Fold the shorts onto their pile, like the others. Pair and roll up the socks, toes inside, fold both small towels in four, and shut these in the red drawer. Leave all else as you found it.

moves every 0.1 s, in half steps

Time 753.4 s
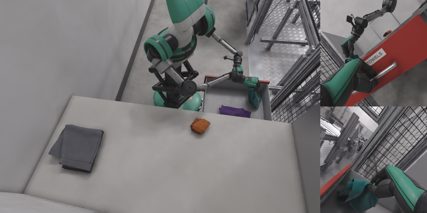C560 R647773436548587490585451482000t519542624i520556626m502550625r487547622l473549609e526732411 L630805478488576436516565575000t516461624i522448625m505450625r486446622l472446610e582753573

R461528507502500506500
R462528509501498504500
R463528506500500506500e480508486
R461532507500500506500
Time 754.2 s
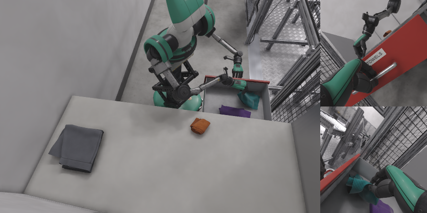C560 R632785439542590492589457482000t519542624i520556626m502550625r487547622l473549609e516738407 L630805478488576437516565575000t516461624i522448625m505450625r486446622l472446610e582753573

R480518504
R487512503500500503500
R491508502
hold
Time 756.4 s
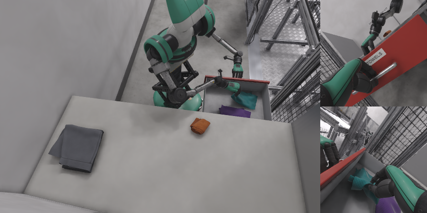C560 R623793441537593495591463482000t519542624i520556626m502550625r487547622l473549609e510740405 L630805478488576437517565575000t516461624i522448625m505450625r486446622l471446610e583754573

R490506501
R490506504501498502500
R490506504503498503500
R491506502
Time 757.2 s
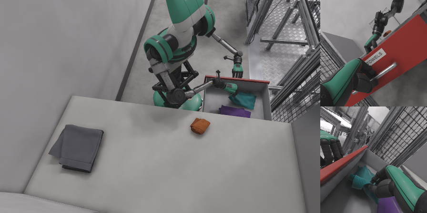C560 R619796441535594498592465482000t519542624i520556626m502550625r487547622l473549609e508741404 L630805478488576437517565575000t516461624i522448625m505450625r487446622l471446610e583754573

R490506504
R490508501501498502500
R490508501
R490506501501500502500
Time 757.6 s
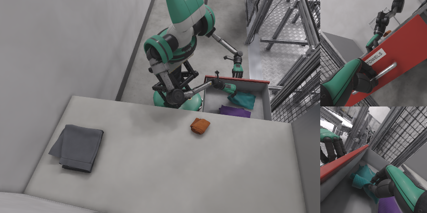C560 R617798441534594498592466482000t519542624i520556626m502550625r487547622l473549609e506742404 L630805478488576437517565575000t516461624i522448625m505450625r487446622l472446610e583754573

R490506504504500502500 Ll503508497
R491506502
R491506502501500502500
R491506502500500503500
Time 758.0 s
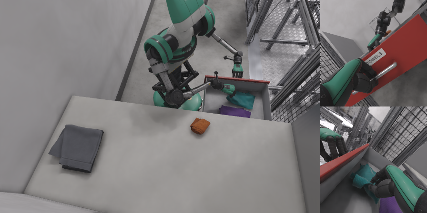C560 R615799442533594500593467481000t519542624i520556626m502550625r487547622l473549609e505742404 L630805478488576437516565575000t516461624i522448625m505450625r487446622l472446610e583754573

R490508501 Ll502508497
R490508501501500502500
R491506502503500503500
R491506502
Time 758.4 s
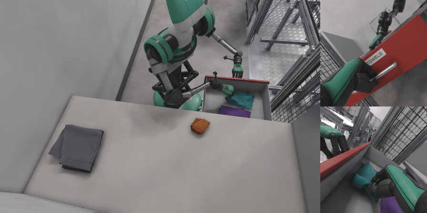C560 R613801442532595501593469481000t519542624i520556626m502550625r487547622l473549609e504743403 L630805478488576437516565575000t516461624i522448625m505450625r487446622l472446610e583754573

R491506502500500503500
R491508502
R493506501501498502500 Lm500501499
R491508502503498503500
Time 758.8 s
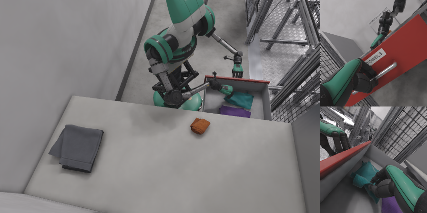C560 R612803443530595502594471481000t519542624i520556626m502550625r487547622l473549609e503743403 L630805478488576437516565575000t516461624i522448625m504450625r487446622l472446610e583754573

R491508502e502494496 Lm500502499
R491508502500500503500e502496499
R493506501500500503500e499498498
R490506501e497500500
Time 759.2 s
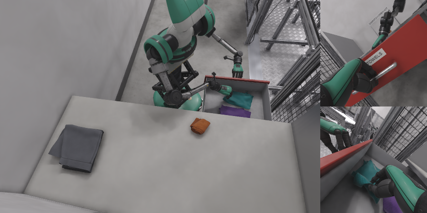C560 R610804443528596502594473482000t519542624i520556626m502550625r487547622l473549609e503742403 L630805478488576437516565575000t516461624i522448625m504449625r487446622l472446610e583753573

R490508501503500503500m503489494
R491508502
R493508501500500503500
R491508502500500503500
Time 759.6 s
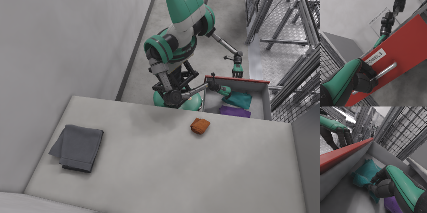C560 R608806443527596503595474481000t519542624i520556626m502550625r487547622l473549609e502743403 L630805478488576437516565575000t516461624i522448625m504449625r487446622l472446610e583753573

R491508502
R491508502500500503500
R491508502501500504500
R491508502 Lr500502499
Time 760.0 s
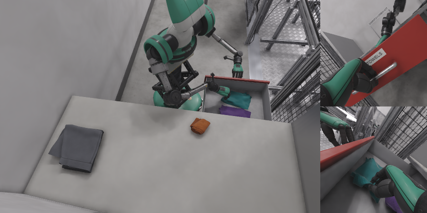C560 R606808444524597503595477481000t519542624i520556626m502550625r487547622l473549609e502743403 L630805478488576437516565575000t516461624i522448625m504449625r487446622l472446610e583753573

R493506501501500502500 Ll501508497
R494506502
hold
Ll502508497
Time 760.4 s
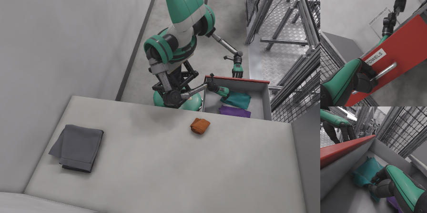C560 R605810444524597504596477481000t519542624i520556626m502550625r487547622l473549609e501743403 L630805478488576437516565575000t516461624i522448625m504450625r487446622l471446610e583753573

R500498500
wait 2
R496500501501500502500t500525487i500483493m503495497r499505501l498505501
R490500501500500503500t497503497i501499497m502508500r499514501l498514501
R489500502500500503500t496484501i501512499m501516500r499524502l499520500
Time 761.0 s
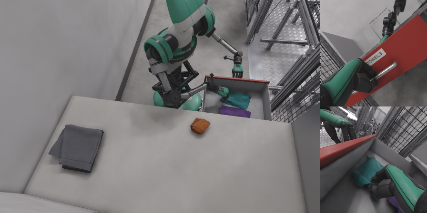C560 R604810444523597504596479481000t519541623i521557625m503555625r487556623l471558610e501743403 L630805478488576437517565575000t516461624i522448625m504450625r487446622l471446610e583753573

R489500502500500503500t495481501i500514499m501519500r500515499l501517499
R487500503501500504500t496480501i500514500r501508498
R487498503t499491500i500506500m501506500r501503498l501505499
R489498502501500502500t500498500i500501501
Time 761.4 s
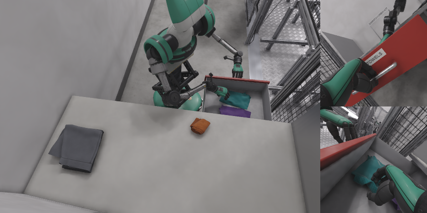C560 R602810445521598505596481481034t515522624i521572625m504571625r487569621l472572609e500743402 L630805478488576437517565575000t516461624i522448625m504450625r487446622l471446610e583753573

R489498502501500502500
R489498502500500503500i500499500
R489498502500500503500t500501500
R489496502501500504500
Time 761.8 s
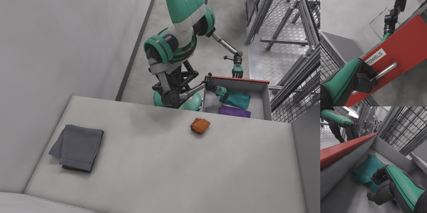C560 R599810445519598505597482481033t515523624i521570625m504571625r487571621l472573609e499743401 L630805478488576437517565575000t516461624i522448625m504450625r487446622l471446610e583753573

R489496502
R489494502500500503500 Ll503508497
R489496502
R493496501501500502500
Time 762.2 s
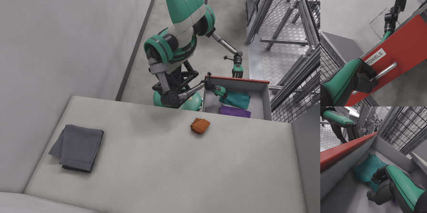C560 R597809445517598505597484481032t515523624i521571625m504571625r487571621l472573609e498742401 L630805478488576437516565575000t516461624i522448625m504450625r487446622l472446610e583753573

Ll502508497
hold
hold
R498486501t500495500i500505500m500505500r500506500l500506500
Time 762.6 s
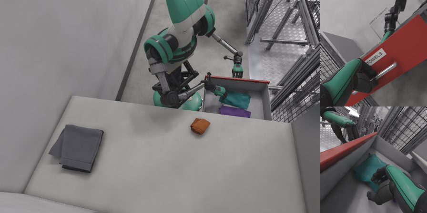C560 R597809445517598506597485480032t515523624i521571625m504571625r487571621l472573609e497742400 L630805478488576437516565575000t516461624i522448625m504450625r487446622l472446610e583753573

R497468503497500500500t500489500i500511500m500511500r500511500l500511500
R496448501t500487500i500513500m500513500r500513500l500513500e504476483 Li498512495m500501500
R494438500497500500500
R493432498497502500500 Li498512494
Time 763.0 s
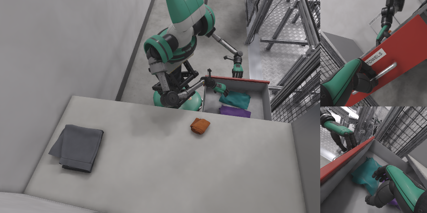C560 R596798445517598504597484480058t515510624i521584625m504584625r487584621l472587609e497738397 L630805478488576437516565575000t515461624i521448625m504449625r487446622l472446610e583753573

R492430499 Li499513494m500502499
R490430495498504501500
R489432491498506501500e500470482 Li500514494
R487432485497508500500e499468480 Li499513494
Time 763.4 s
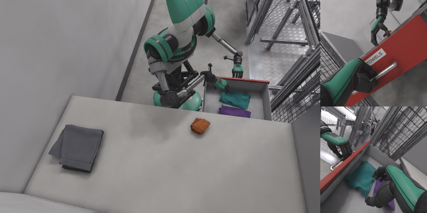C560 R594783444517598502596484477060t515509624i521584625m504585625r487585621l472587609e497733394 L630805478488576437516565575000t515461624i523448625m504450625r487446622l472446610e583753573

R484434482497508500500 Li498511495l502508497
R483436477497506500500 Li497510496
R483438475497506500500 Li498511495
R485444473497506500500 Li499513494
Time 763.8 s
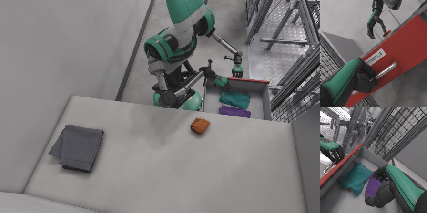C560 R591770439518598499595482473060t515509624i521584625m504585625r487585621l472587609e494727390 L630805478488576437517565575000t515461623i521448625m504450625r487446622l471446610e583754573

R485454476498504501500
R487466482498504501500
R491476487 Li498511495
R495486494 Li498511495
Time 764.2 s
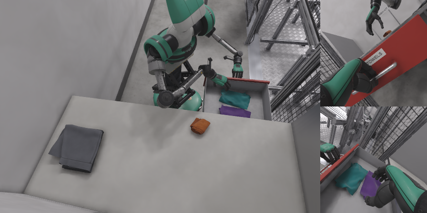C560 R589764435518598498594483471060t515509624i521584625m504585625r487585621l472587609e491724388 L630805478488576437516565575000t515461623i521448625m504450625r487446622l471446610e583754573

Re500490497 Li499512495
Lt502466482i499513494
hold
Li498511495
Li499513494
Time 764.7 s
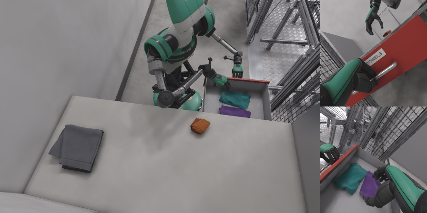C560 R588763435518598498594483470060t515509624i521584625m504585625r487585621l472587609e491722388 L630805478488576437517565575000t515461624i520448625m504450625r487446622l471446610e583753573

Lt502465481
R500502500
Lr500501500
Lt502466482
hold
Lr500502499
R495494494t500495500i500505500m500505500r500505500l500504500 Lt502465481
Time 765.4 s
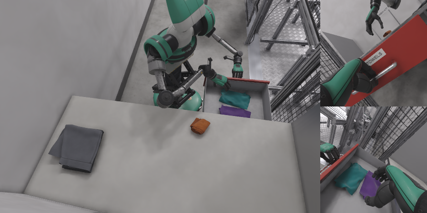C560 R589764435518598498594483471060t515509624i521584625m504585625r487585621l472587609e491723388 L630805478488576437517565575000t515461624i520448625m504450625r486446622l471446610e583753573

R490488482498504501500t500489500i500510500m500510500r500511500l500508498
R481478466498506501500t500485500i500514500m500515500r500513500l500511496 Li500514494
R474470451500508503500i500511500r500510500l500509496 Lt502466482
R469466440501510504500r500506500 Li499512494
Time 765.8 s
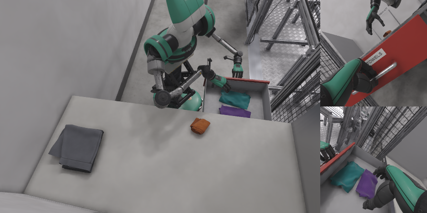C560 R585760429516599497593484467089t515495624i521599625m504599626r487598621l472598605e486720386 L630805478488576437517565575000t515461624i523448625m504450625r486446622l471446610e583753573

R468466438501510504500 Li497509496
R466468439500510503500e447466490
R463472439498510504500e447466493 Lt502465481i498511495
R462474438498510504500e445470497 Li499512494
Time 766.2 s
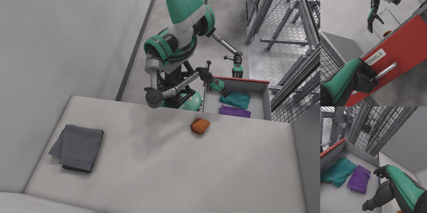C560 R578753416514599496591486460092t515494624i521600625m504600625r487601621l472600604e475713384 L630805478488576437517565575000t515461624i521448625m504450625r486446622l471446610e583753573

R462478438501512504500e445476500 Li499513494
R462482435501512504500
R459490435500512506500 Li498511495
R459492435498510504500
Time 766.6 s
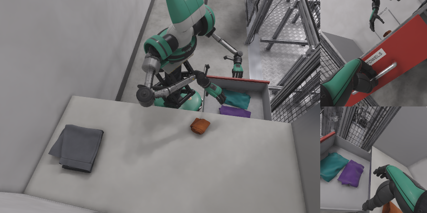C560 R571750404511599496588488454092t515494624i521600625m504600625r487601621l472600604e463709385 L630805478488576437517565575000t515461624i522448624m504450625r486446622l471446610e583753573

R458496436501512504500
R457498434502512506500 Li499512494
R457502434502512506500 Lm500502498
R456502437504512505500 Li499512495
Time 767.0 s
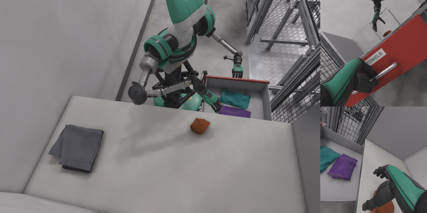C560 R560750389506600496584492446092t515494624i521600625m504600625r487601621l472600604e453706388 L630805478488576437517565575000t515461624i521448624m504450625r486446622l471446610e583753573

R455502439504512505500 Li499511495m500502499
R453502440504512505500
R452504438502512506500
R455506441501510504500 Li498510496
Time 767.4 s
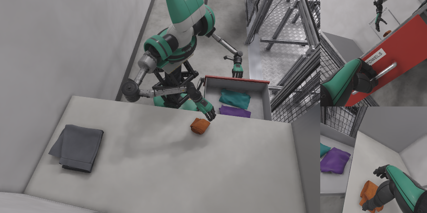C560 R551750376503600498579497439092t515494624i521600625m504600625r487601621l472600604e444703391 L630805478488576437517565575000t515461624i522448624m504450625r486446622l471446610e583753573

R460506447503510503500 Lt501466482
R468506459503508503500
R477504470501506502500 Li499512495
R484504482 Li499512494
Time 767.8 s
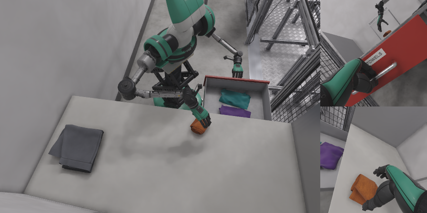C560 R544752368501600500576499435092t515494624i521600625m504600625r487601621l472600604e440702394 L630805478488576437517565575000t515461624i521448625m504450625r486446622l471446610e583753573

hold
Lt502465481i498511495
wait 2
Li499513494
R500500500t500497500i500502500m500502500r500503500l500502499
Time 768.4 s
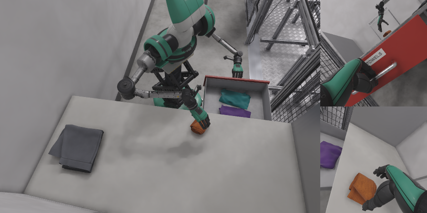C560 R543752367501600500575499434092t515493624i521601625m504601625r487601622l472601604e439702394 L630805478488576437517565575000t515461623i519448624m504450625r486446622l471446610e583753573

R502504499501500502500t500494499i500505499m500506500r500506500l500504498 Li500514494
R504512499 Lt502466482
R508520501 Ll502508497
R508526501 Li499511495
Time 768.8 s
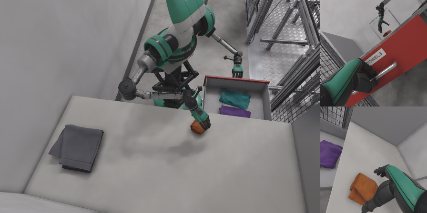C560 R544755366500600500575500434096t515488623i521605624m504606625r487606622l472604602e440703393 L630805478488576437517565575000t515461624i522448625m504450625r486446622l471446610e583753573

R506530500498500501500 Li498510496
R506532500
R503532500e507502496
R500532500 Li499511495
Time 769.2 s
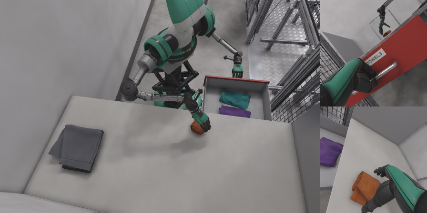C560 R545762366499600500575500434096t515488623i521605624m504606625r487606622l472604602e442704392 L630805478488576437517565575000t515461624i521448625m504450625r486446622l471446610e583753573

R500528500500502500500 Lt502465481i499512494
R500530500
R500528500 Lt501466482i498510496
R498524501
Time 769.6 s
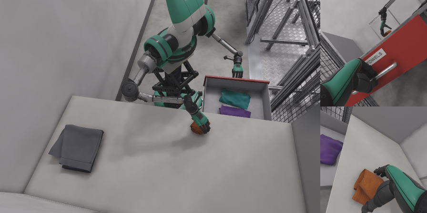C560 R545768366499600500575501433096t515488623i521605624m504606625r487606622l472604602e443705392 L630805478488576437517565575000t515461624i522448625m504450625r486446622l471446610e583753573

R500518503 Ll502508497
R500512500 Li498511495
R500506500
Ll503508497
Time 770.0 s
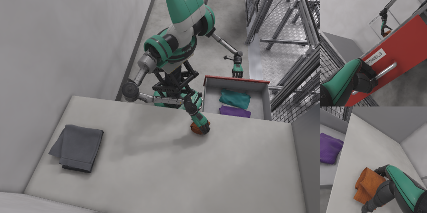C560 R545771366499600500575501433096t515488623i521605624m504606625r487606622l472604602e443706392 L630805478488576437517565575000t515461624i521448625m504450625r486446622l471446610e583753573

Li499512495
hold
Lt502465481i499512494
hold
R500500500
R500502500 Li499511495
R500504500
R500504500
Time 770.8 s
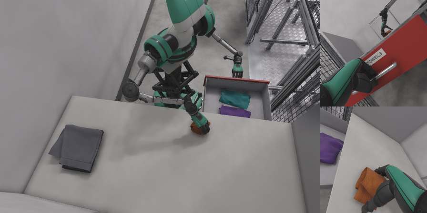C560 R545771366499600500575501433096t515488623i521605624m504606625r487606622l472604602e444706392 L630805478488576437517565575000t515461624i521448624m504450625r486446622l471446610e583753573

R498504501
R498504501 Lr501502499
R498504501
R500502500
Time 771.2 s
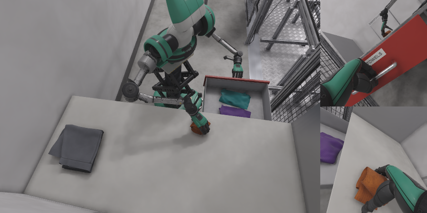C560 R545772366499600500575501433096t515488623i521605624m504606625r487606622l472604602e444707392 L630805478488576437517565575000t515461624i522448624m504450625r487446622l471446610e583753573

hold
R500500500
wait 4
R498502501
R498504501
R500504500
